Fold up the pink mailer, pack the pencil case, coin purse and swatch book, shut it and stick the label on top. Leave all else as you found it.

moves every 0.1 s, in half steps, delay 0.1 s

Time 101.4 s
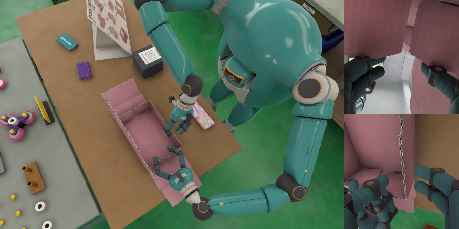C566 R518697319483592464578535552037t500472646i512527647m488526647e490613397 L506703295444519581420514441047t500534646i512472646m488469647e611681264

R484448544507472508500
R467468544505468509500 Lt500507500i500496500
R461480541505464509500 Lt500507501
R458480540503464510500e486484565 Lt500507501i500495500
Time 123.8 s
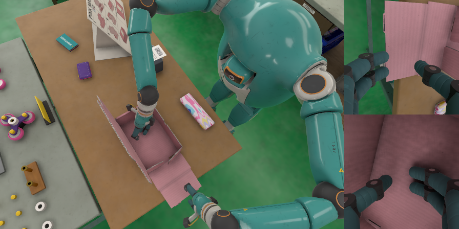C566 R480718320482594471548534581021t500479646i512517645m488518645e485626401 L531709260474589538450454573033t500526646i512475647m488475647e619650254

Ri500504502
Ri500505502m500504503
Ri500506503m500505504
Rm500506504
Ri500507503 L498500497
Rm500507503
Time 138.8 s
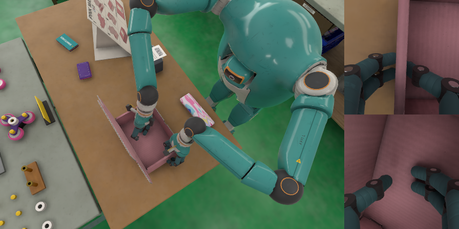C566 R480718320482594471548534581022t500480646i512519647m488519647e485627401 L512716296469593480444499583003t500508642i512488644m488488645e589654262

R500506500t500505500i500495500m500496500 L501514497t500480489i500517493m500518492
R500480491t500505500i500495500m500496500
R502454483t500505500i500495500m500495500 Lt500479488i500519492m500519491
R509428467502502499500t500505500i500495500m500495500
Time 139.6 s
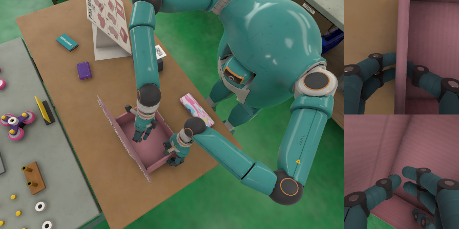C566 R486695306485594470544533583000t500493646i512507647m488507647e490618395 L512716296469593480444499583003t500508642i512488644m488488644e589653262

R538488446492472498500t500504498i500496499m500497499
R541502447489468497500t500514493i500489495m500489495
R541506447487466498500t500522487i500482491m500483491
R542508449487466498500t500525484i500479489m500480489
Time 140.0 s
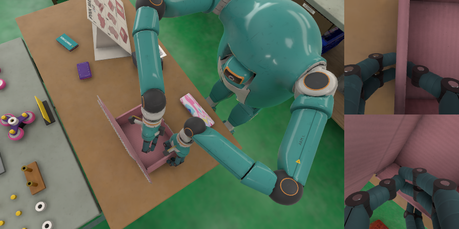C566 R494694296494592462527539588000t500498644i512503646m488503645e492622389 L512716296469593480444499583003t500508642i512488644m488488644e589653262

R538506453487468498500t500518489i500485492m500486493
R523506471492480498500t500508495i500493496m500493497
Rt500503498i500498498m500498499
R499502498t500498501i500502501m500502501
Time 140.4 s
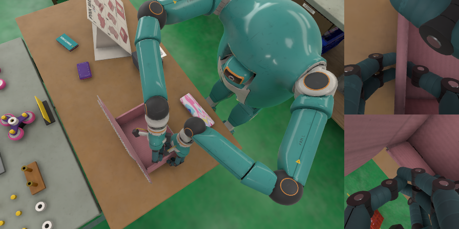C566 R499695289500590456513544589000t500498644i512503646m488503645e493626387 L512716296469593480444499583003t500508642i512488644m488488644e589653262

Rt500499500i500501500
R499504498499500498500
R499512494495498496500
R498520488492498493500
R499522487
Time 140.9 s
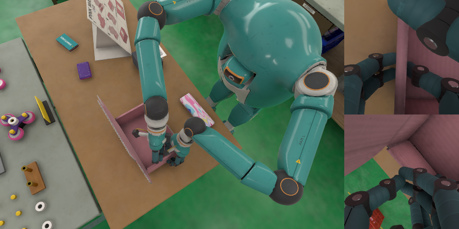C566 R499696288503589454514545588000t500496644i512504646m488505646e492628387 L512716296469593480444499583003t500508642i512488644m488488644e589653262

R502518492
R502516495
R499518498
R498518501
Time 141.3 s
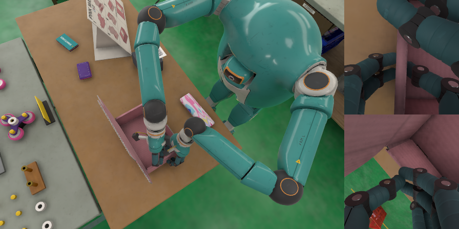C566 R500699287504588452514547587000t500496644i512503645m488505646e493630386 L512716296469593480444499583003t500508642i512488644m488488644e589653262

R498522501500498500500i500501501
R497526502
R494530501t500501500 Lt500484491i500515494m500515493
R494534501t500501499i500504503m500501500 Lt500494497i500505498m500505498
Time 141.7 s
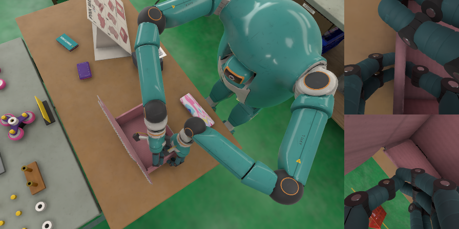C566 R500700287504587451513548587000t500495644i512500643m488503645e492631387 L512716296469593480444499583003t500508642i512488644m488488644e589653262

R494534501502500499500t500501499i500505503 Lt500501500i500499500m500499500
R492536502 Lt500502500i500498500m500498500
R492538502502500499500i500507504 Lt500503500i500498500m500497500
R492536502502500499500t500502499 Lt500504500i500497500m500497500
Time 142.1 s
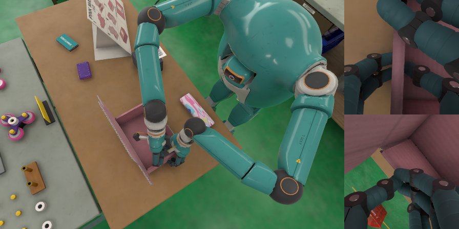C566 R500701287505587450513549586000t500493644i512498642m488500644e492632388 L512718296469593481444499583008t500510642i512485645m488486645e589654262

R489538501502500499500t500513494i500500501m500497499
R489542501502500499500t500524486i500491496m500488494 Lt500503501
R489544501502500499500t500525486 Lt500505502i500498501m500498501
R490546503t500521489i500494498m500492496 Lt500506502i500497501m500497501
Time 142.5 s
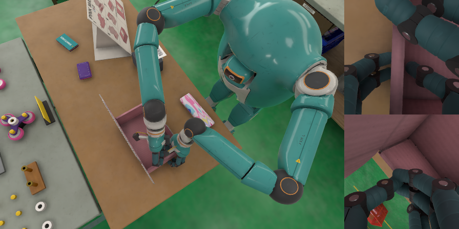C566 R500702287506585448513551585000t500494644i512497641m488498643e491633388 L512718297469593481444499583014t500514643i512483645m488483645e589654262

R491548505504500500500t500516492i500497500m500496498 Lt500506502i500497501m500497501
Rt500513495i500500502m500499499 Lm500497501
Rt500509497i500503503m500502501 Lt500503501i500498501
Rt500505499i500505504m500505502
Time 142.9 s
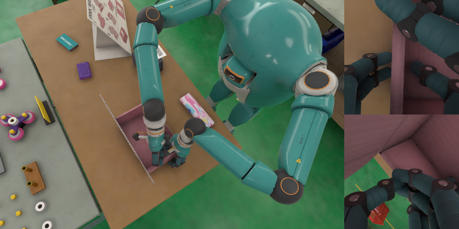C566 R500702287506585447513552584000t500494644i512496641m488497643e491633389 L512718297469593481444498583023t500521645i512480646m488480646e589654262

hold
hold
hold
hold
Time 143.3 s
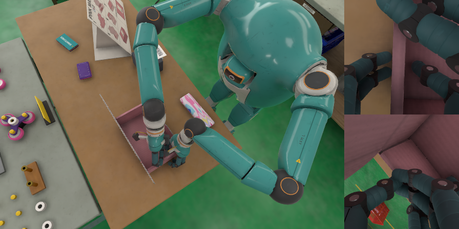C566 R500702287506585447514552585000t500493644i512496641m488497642e491633389 L512718296469593481444498583025t500522645i512479647m488479646e589654262

hold
L497502495
hold
L495502496
hold
R493544504 Lt500505500i500495500m500495500
R492534502510502501500 Lt500507500i500493500m500493500
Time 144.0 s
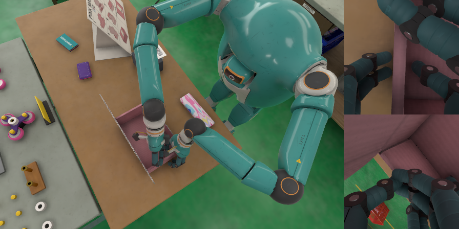C566 R500702288506585447514552585000t500493644i512496641m488497642e491633389 L512718296469593481444498583027t500523645i512478647m488478646e589654262

R492520502511502503500 L498502497t500504500i500496500m500496500
R494508501512502505500t500507498m500504502 L498492497t500510500i500490500m500490500
R496496500510502506500t500507499 L498484497t500510500i500490500m500490500
R497482502509502504500 L497480499
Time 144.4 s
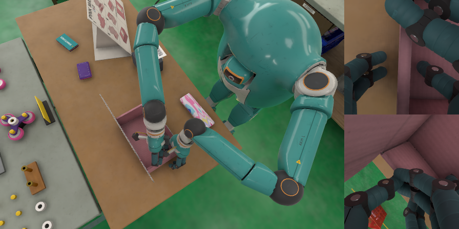C566 R499701288502588453514546588000t500495645i512500643m488501644e492631387 L512716296469593481444498583047t500533645i512468647m488469647e589653261

R495466507506502503500t500505498 L499478503
R490450515506508503500t500499499i500504501m500503501 L501474502503500501500
R483450526510514501500t500489500i500512502m500511501 L500470500504502502500
R479464535513522499500t500484501i500517502m500516502 L500466496507504505500e519476489
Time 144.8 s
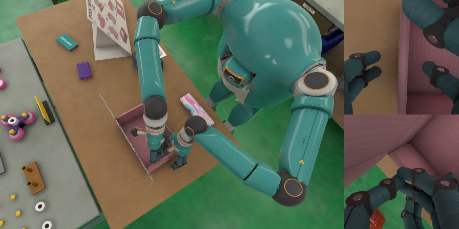C566 R497691291498591458518542589000t500494645i512505645m488506646e493624388 L512710296468593483445497583055t500537645i512464647m488465646e590650261

R475482542515530498500t500485501i500515502m500514501e503462510 L500462496514506508500
R475490544518532499500 L498460497515506510500
R476490543519532501500i500504500 L498460497515508510500
R475494542519532501500 L498462497515508510500
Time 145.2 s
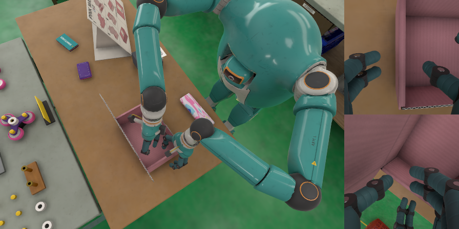C566 R491688301491595470538531587023t500479646i512519647m488519647e493616390 L511701295461592493449485585055t500537645i512464647m488465646e596645258

R475494542516532500500 L499462494514504508500
R480506534512520500500 L502476487516490500500
R488524528506506499500 L503490485518476495500
R491532524503500498500 L504498482518468492500
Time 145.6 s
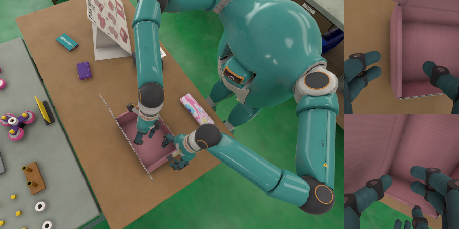C566 R487689308487597480551524583024t500479646i512520647m488520647e493615392 L512695293460592501444474579055t500537645i512464647m488465646e601643256

R492530523503500498500 L504496482517468490500
R494530522 L504496479517468490500
R495534519502500499500 L504496482518468492500
R493536516502500499500 L505498481517468490500
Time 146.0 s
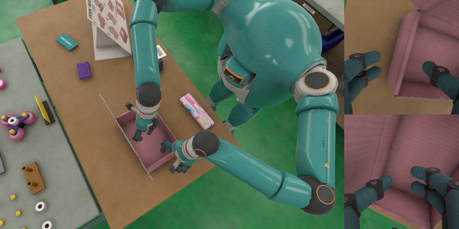C566 R486695313488598482551522583024t500479646i512520647m488520647e491617394 L512694289465594505426469559055t500537645i512464647m488465646e601643256

R494534513 L504496482517468490500
R494536510 L504496482517468490500
R496538509 L505496481516468491500
R497538506 L504496479517468493500
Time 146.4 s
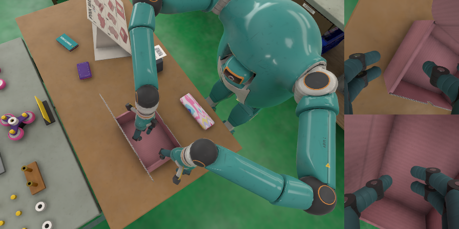C566 R485703315488598482551521583024t500479646i512520647m488520647e489621395 L514693285471595509412469536055t500537645i512464647m488465646e602643256

R496534505 L504496482518468492500
R498532504 L505498481517468490500
R498528504 L505496481517468490500
R499524503 L503496480517468490500
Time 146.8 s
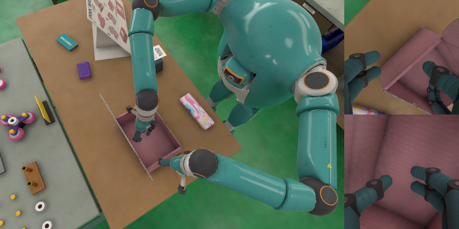C566 R484710316488598482551521583024t500479646i512520647m488520647e488624395 L515691281474595516404473506055t500537645i512464647m488465646e603643256

R498522501 L504496482517468490500
R500522500 L505496481518468492500
R500522500 L504496479517468493500
R501520502 L504496479516468491500
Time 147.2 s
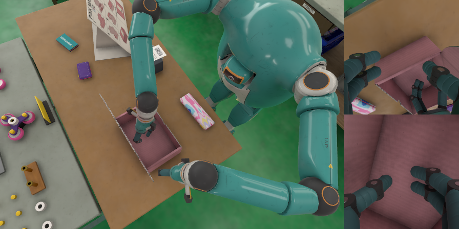C566 R484714316488598482551521583024t500479646i512520647m488520647e488627394 L515690277476595522404479483055t500537645i512464647m488465646e603643256

R500518500 L505496481517468490500e503492498
R500516500e502506492 L503496480517468490500
R500514500 L500496479517468490500
R499510498500500500500 L493494476518468492500
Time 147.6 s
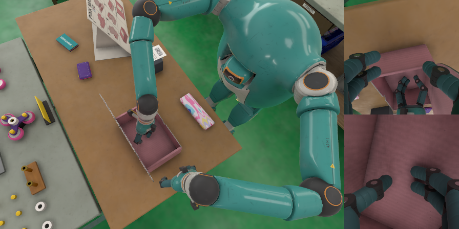C566 R484717316488598482551522583024t500479646i512520647m488520647e488628393 L516689273477593528410490458055t500537645i512464647m488465646e604642255

R501514502 L486496471518472492500
R500514500 L459498461516482491500
R500516500 L435498454511490491500
R498516501m500502501 L447502468506496494500
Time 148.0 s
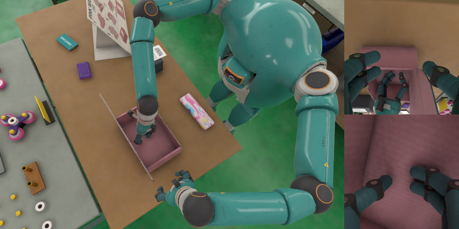C566 R484718317488598482551521583022t500479646i512518646m488518645e489629393 L508688266478591536417502445055t500537645i512464647m488465646e594643259

Rm500503502
Ri500503502 L497502495500500500500
Rm500504502
Ri500504503m500505503
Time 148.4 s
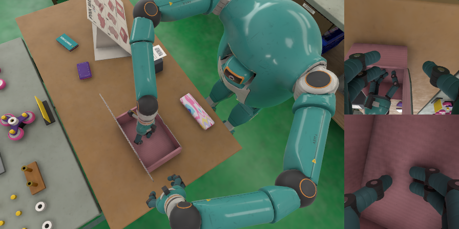C566 R484719317488598483551521583022t500479646i512518645m488518645e488629393 L506688264479590537417503444055t500537645i512464647m488465646e590643260

hold
R499516498i500505503m500505503
Rm500506503 L500500500
L502500499
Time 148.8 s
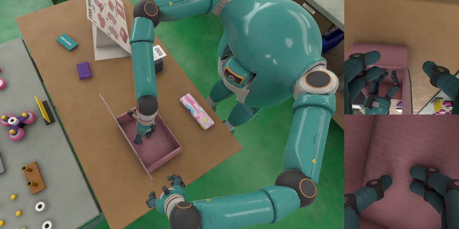C566 R484718316488598483551521583023t500479646i512519646m488518646e488629393 L506688264479590537417503445055t500537645i512464647m488465646e590643260

Ri500505502
Rm500506502
Ri500505502m500507502
Ri500506502
L489502509506500503500
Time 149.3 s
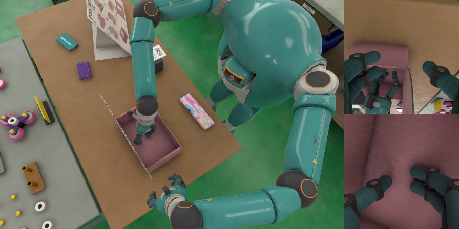C566 R484718316488598483551521583023t500479646i512519646m488519646e488629393 L506688264479590537417503445055t500537645i512464647m488465646e591643260

Rm500507503 L473502529518500508500
L472504544528500512500
Rm500507503 L492504546528500516500
L516508544523498517500
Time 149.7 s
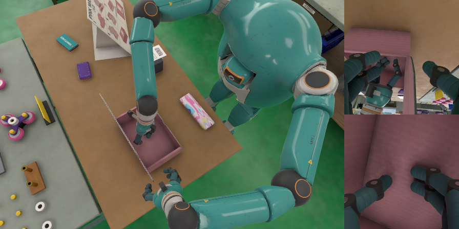C566 R484718316489598482551521583024t500479646i512520646m488519646e489629393 L502689273472581551416505445055t500537645i512464647m488465646e591648260

L535508542516498516500
L542510545508498514500
Ri500506502m500508503 L538514550498496513500
L525514557490494515500
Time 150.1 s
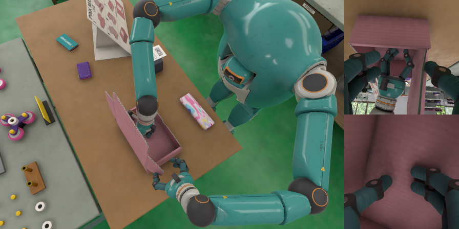C566 R484718316488598482551521583024t500479646i512520646m488520646e488629393 L510690282462575554418499443058t500539645i512464647m488465646e607652256

R501520502 L509510560485490518500t500497500
L491506558481488520500t500496500
L477498552477486520500
L466494545474486519500t500495500
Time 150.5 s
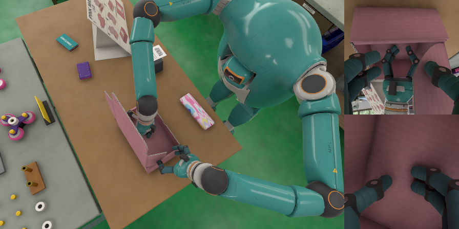C566 R484718316488598482551521583024t500479646i512520646m488520646e488629393 L509692294447575539425480437057t500539645i512464647m488464646e613650254

L458490535473486518500
Rm500508503 L452490525471486514500
R501522502i500506503 L444492515467488512500
L441492506468488509500
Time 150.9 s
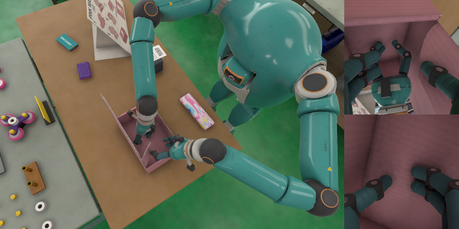C566 R484718316488598482551521583024t500479646i512520646m488520646e488629393 L500690299436575518434459437052t500534645i512464647m488464646e604649256

L442496496472490507500t500501501
Rm500509503 L446500487477492504500t500503501e447498516
L453502483485494502500t500504501e458496515
L466502485491496500500t500505501e472498511
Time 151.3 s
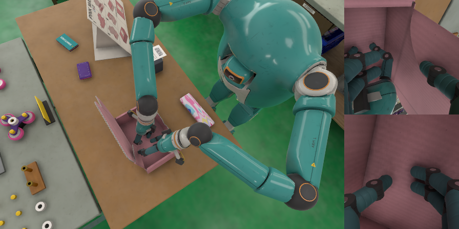C566 R484718316488598482551521583024t500479646i512520647m488519646e489629393 L489690298433574502440447441052t500533646i512464647m488464646e593649259

L482502492t500505500
Lt500506500
Lt500506500
R500524500 Lt500506500
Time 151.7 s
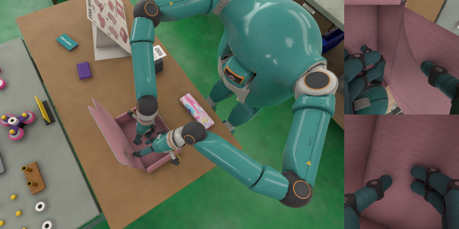C566 R484718316488598482551521583024t500479646i512520647m488520646e489629393 L488690297433574500440446441054t500535645i512464647m488464646e592649260

Rm500510503 Lt500506500
hold
Lt500506501
Ri500506502
hold
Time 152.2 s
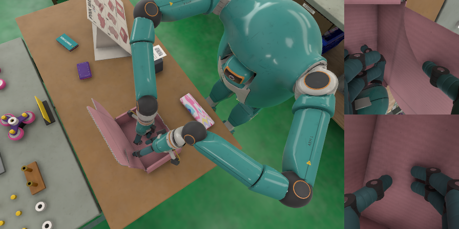C566 R484718316488598483551521583024t500479646i512520647m488520646e489629393 L488690297433574500440446441056t500538646i512464647m488464646e592649260

hold
Ri500506502
L509502500504502500500t500504500
L535502505513504499500
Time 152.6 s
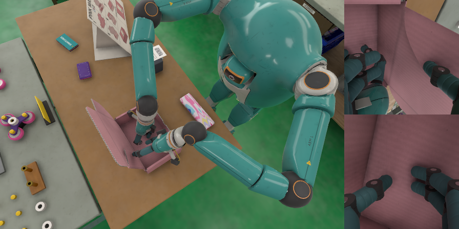C566 R484718316488598482551521583024t500479646i512520647m488520646e489629393 L488689297433574501440446441057t500539646i512464647m488464646e592649260

R501526502 L557502507521506497500t500503500
L565502505523510496500t500501500
L564502496526512492500
L559502483527512491500t500499500
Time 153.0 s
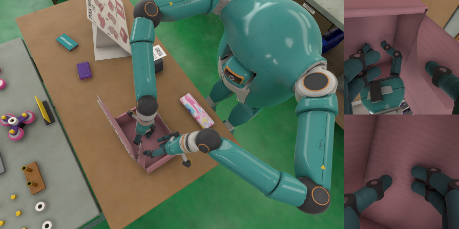C566 R484718316488598482551521583024t500479646i512520646m488520646e489629393 L502689299435575516435458437059t500541646i512464647m488464646e606648255

L559498466528514489500t500498500
L564492455525516488500t500497500
L553486456520514491500
L527492475
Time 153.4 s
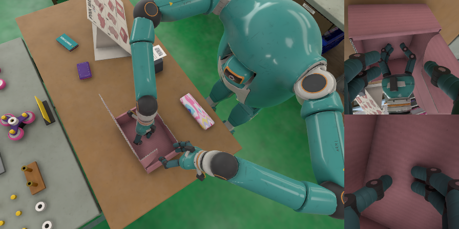C566 R484718316488598482551521583024t500479646i512520646m488520646e489629393 L515687291443574536426474438057t500538646i512464647m488464646e620645253

Lt500499500
hold
Rm500510504
hold
Rt500497500i500509502m500514503 Lt500496500i500504500m500503500
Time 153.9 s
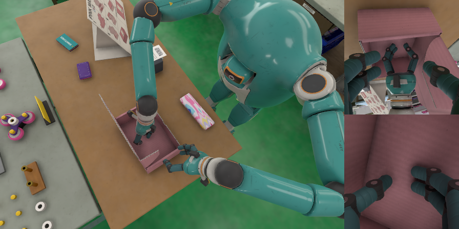C566 R484718316488598482551521583024t500479646i512520646m488520646e489629393 L515687290444574537426475438056t500538646i512464647m488464646e621645253

R499516503t500492500i500515502m500520503 L498500501494502494500t500488500i500512500m500512500
R501504502t500497500i500511502m500517503 L498498505489504488500t500488500i500512500
R502486503t500491500i500520501m500525501 L496496509487506485500t500488500i500512500m500512500
R501468506t500492500i500520500m500525500 L500496512487506485500t500492498i500506499m500505499
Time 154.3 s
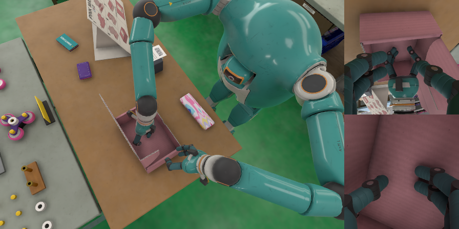C566 R484716316489598483551521583048t500471646i512535648m488538648e488628393 L515687292452581533422477443030t500524646i512477647m488477646e617643254

R499436507i500508499m500514499 L501494511487506485500t500497500i500503500m500502500
R498412513500498500500t500494500i500499499m500498499 L500496512487506485500t500493498i500506498m500505499
R495406524498500497500i500495499m500491499 L499498510487504485500t500484494i500513496m500513496
R488416536495506491500 L500500512487504485500t500498500i500502500m500501500
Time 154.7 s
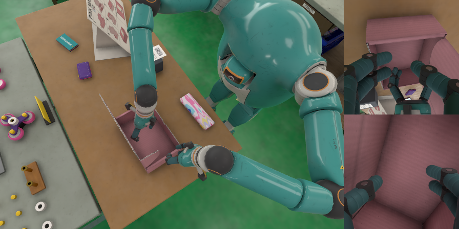C566 R483698320490598481552521583058t500464646i512537647m488540647e487619400 L516686294462589526417480448010t500512642i512486644m488485644e609641254

R480440550491514484500m500495500 L499498510485506486500t500506502i500496501
R476466562487520477500e475486586 L499498510487506485500i500494502
R471484567486522476500 L500498512487506485500e464482509
R471488567486522476500m500499500 L500498512487506485500m500499501
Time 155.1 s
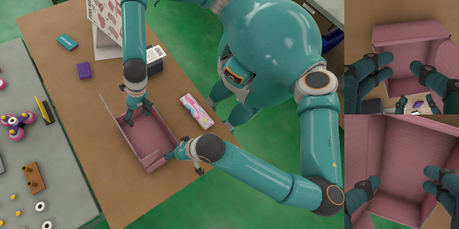C566 R479690331499596474564520574056t500463646i512537646m488537647e483614418 L516686296472594519413484453023t500521645i512481646m488480646e601638256

R473488566486522476500 L499496510485504486500
R472492564487522477500 L496500514485506486500
R471494551490516483500 L476504539486512487500
R470498533499508489500 L452512569484520488500
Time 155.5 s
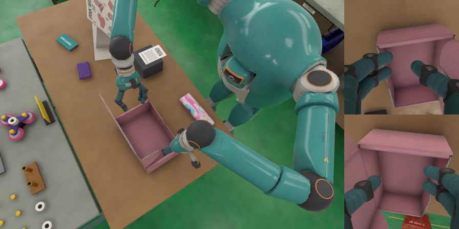C566 R473688344509593464577516561056t500463646i512537646m488536647e480617436 L514685300482598510409488460024t500521645i512481646m488480647e591636260

R470500524502502492500 L440520585482524489500
R469502522502502492500 L437520584483526491500
R470502524501502493500 L431528560486520499500
R470500524502502495500 L425540526488514507500
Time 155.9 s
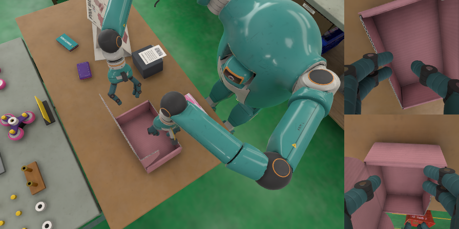C566 R467688349514592464579511560056t500463646i512537646m488536647e480619439 L501690316489599500403489477024t500521645i512481646m488480647e569637273

R470500524503502494500 L430558494492508514500
R471500521502504492500 L440572475495504516500
R471502521501504493500 L460582474
R471502521501502493500 L479586484498500505500
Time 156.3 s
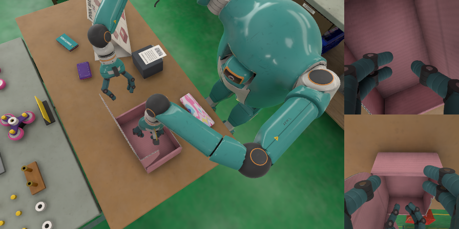C566 R459688355519592465581506558056t500463646i512537646m488536647e480621441 L487706313481598496404481482024t500521645i512481646m488480647e564644278

R469500518502502495500 L494578494
R465500511503502494500 L499564498
R465500499503500494500 L499542498
R466502489502500495500 L499524498
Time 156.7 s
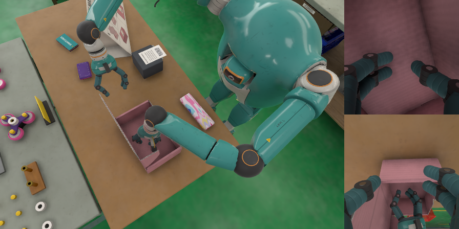C566 R452687357523591467582501558056t500463646i512537646m488536647e479624439 L487718312480598496404479482024t500521645i512481646m488480647e564652279

R469500481500500496500 L500512500
R471500477501500497500 L502512499
R470500476501500497500 L502514499
R470502476501500497500 L502516499
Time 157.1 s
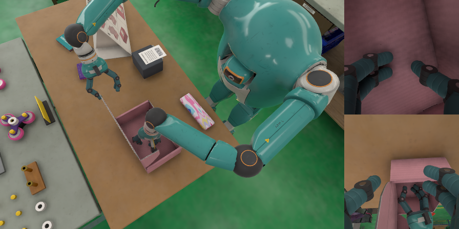C566 R446687352526591467582498558056t500463646i512537646m488536647e478627429 L487719313479598496404479482023t500521645i512482646m488481646e564652279

R479502484 L499516498i500499501
R492502493 L499516498i500498501
R497500499500500500500 Li500497502m500498502
Lm500497502
Li500496502
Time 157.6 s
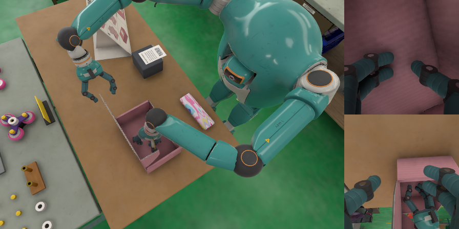C566 R444687351526591467582497558056t500463646i512537646m488536647e478628425 L487719313480598496404479482022t500521645i512482646m488482645e564653279

hold
Li500495502m500496502
Lm500496503
Lm500495503
Li500494503
Lm500495503
hold
Lm500495503
R506500490495500496500 Li500494502
R520502470485500486500
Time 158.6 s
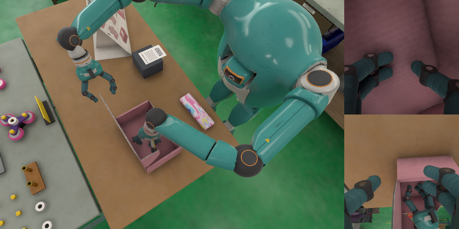C566 R444687351526591467582498558056t500463646i512537646m488536647e478629425 L487719312480598496404479482023t500521645i512481646m488481646e564653279

R534506467478500478500 Lm500494503
R543508482475500477500 Li500493502
R547506506476502482500e495510565
R551508521481502490500
